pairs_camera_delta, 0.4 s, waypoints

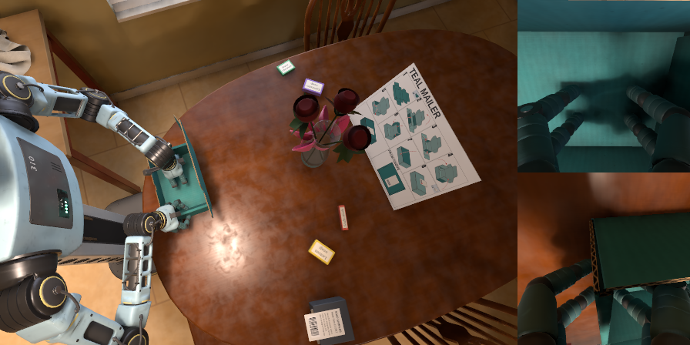R -270 150 1037, 30 1 96, -33 -94 12, 19, tips 18 -16 128, 19 19 129, -19 17 130, -19 -14 128. L -302 4 1097, -1 27 96, -33 -91 25, 50, tips 19 33 131, 19 -34 131, -19 -32 131, -19 32 131. Base. Camera 1825, 1 -27 -96

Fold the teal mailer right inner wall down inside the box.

R: position x=+2 y=+5 z=+1 rotation rx=+7.8 ry=-2.4 rz=+0.7 grip=-19 thumb thumb_x=+0 thumb_y=+22 thumb_z=-11 index index_x=+0 index_y=-30 index_z=-15 middle middle_x=+0 middle_y=-36 middle_z=-24 ring ring_x=+0 ring_y=+30 ring_z=-18 | L: position x=-1 y=+2 z=+9 rotation rx=+0.0 ry=+0.0 rz=-0.1 grip=+1 thumb thumb_x=-1 thumb_y=+0 thumb_z=+1 index index_x=+0 index_y=-1 index_z=+1 middle middle_x=+0 middle_y=+1 middle_z=+0 ring ring_x=+0 ring_y=+0 ring_z=+0 | base forward=+0 left=+0 turn_left=+0.0
